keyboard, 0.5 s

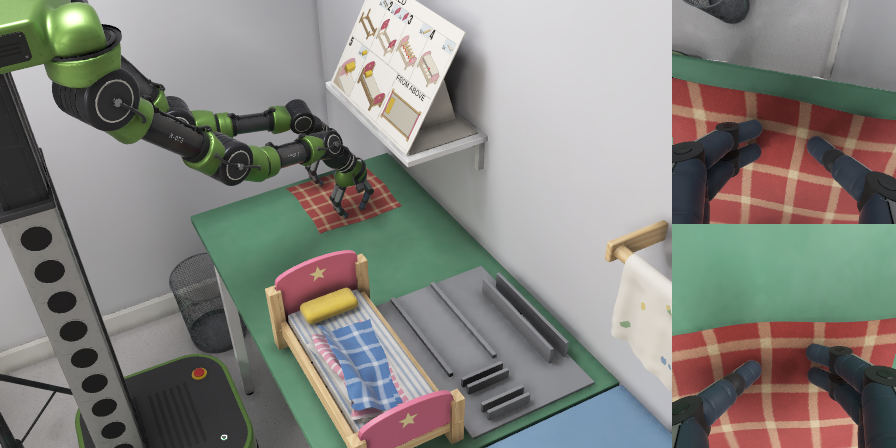R -56 1276 1725, -2 100 -1, -91 -3 -42, 39, tips 0 -29 145, 12 27 146, -12 28 147. L -129 1277 1889, -2 100 -1, 88 2 48, 39, tips 0 29 146, 12 -27 147, -12 -27 147. Base. Camera 1292, -5 61 79, 100 8 0

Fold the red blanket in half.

R> f2 L> f1
